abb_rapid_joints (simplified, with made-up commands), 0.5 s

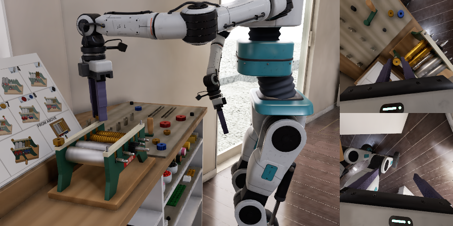R joints 55 57 -124 104 -111 40 -129, 163 -278 616, -30 14 -94, 4 -99 -16, 128. L joints 73 49 -70 66 77 -91 -122, 554 405 896, 0 0 -100, -69 72 0, 34. Torso joints 388. Base. Camera 215 1255 1175, 14 -94 -30, -99 -14 -2
T_ROB_R: MoveAbsJ [54.7,57.1,-124.2,103.8,-111.4,39.6,-128.8], v10, fine, tool0;
T_ROB_R: g_MoveTo 128.0;
T_ROB_L: MoveAbsJ [72.6,48.9,-70.4,65.5,77.4,-91.1,-121.8], v10, fine, tool0;
T_ROB_L: g_MoveTo 34.1;
Set_torso [387.9];
Set_base [0.0,0.0,0.0];

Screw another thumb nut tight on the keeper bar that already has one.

T_ROB_L: MoveAbsJ [69.7,48.3,-65.2,66.0,74.3,-92.8,-62.2], v50, fine, tool0;
